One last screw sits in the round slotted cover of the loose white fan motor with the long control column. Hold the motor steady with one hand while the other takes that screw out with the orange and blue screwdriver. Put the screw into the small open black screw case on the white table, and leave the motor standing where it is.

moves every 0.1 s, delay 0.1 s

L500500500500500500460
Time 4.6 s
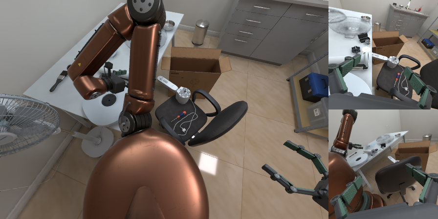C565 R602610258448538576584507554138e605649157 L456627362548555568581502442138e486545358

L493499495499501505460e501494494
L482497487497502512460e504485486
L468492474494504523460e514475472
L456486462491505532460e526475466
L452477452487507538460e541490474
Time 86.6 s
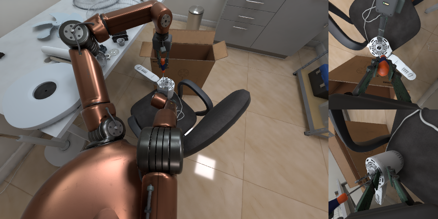C565 R502674372517567572485574434027e498570259 L497631394501600502400501502027e416571360

R499513498 L500513501499432500500e502504502
L500513501499431500500
L500513501499431500500
L500513502499431500500
L501513502499431500500
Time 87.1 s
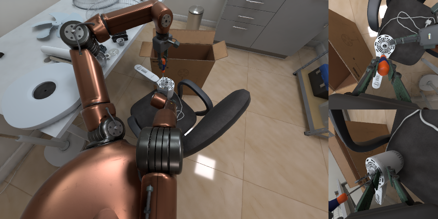C565 R502673372517567572485574434027e498570259 L497631394499600502448501415027e417571361

L500513501499431500500
L500513501499431500500
L500513501499431499500
L500513502499431500500
L501513502499431500500e500502501
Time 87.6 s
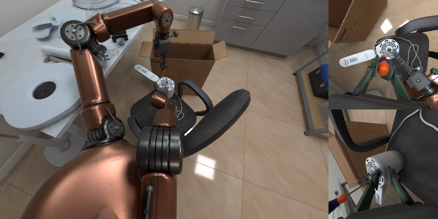C565 R502673372517567572485574434027e498570259 L497631394499600501539501408027e417571361

L501513502499431500500e500503501
L501513501500431500500e499501500
L501513501500431500500
L500513501500431500500
L500513502499431500500
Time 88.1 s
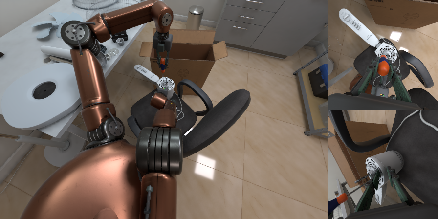C565 R502673372516567572485574434027e497570259 L497631394499600500599501488027e417571361

L500513502499431500500
L500513502499431500500
L500513502499431500500
L500513502499432500500e500498499
L501513501499442501500
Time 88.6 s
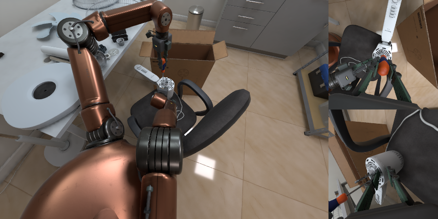C565 R502673372516567572485574434027e498570259 L497631394501600500551500586027e417568359

L501513501500456501500
L500513501500474500500
L499513501499487500500
L500513502
hold
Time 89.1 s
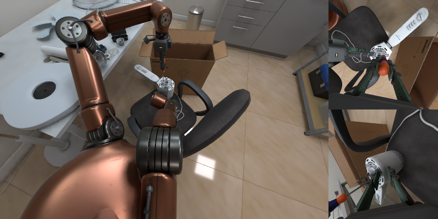C565 R502673372517567572485574434027e497570258 L497631394501600500513500599027e417567359

hold
L500505501500503501500
L500497501500509501500
L500496501500519501500
R499512498 L500496501500528500500
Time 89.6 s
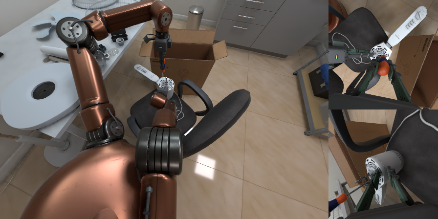C565 R502673371516567572485574434027e497569258 L496630393500600500520500598027e417567358

L500499500500542500500
L500501500500554500500
L501501500500563501500
L501500500500565501500
L501501501500566501500
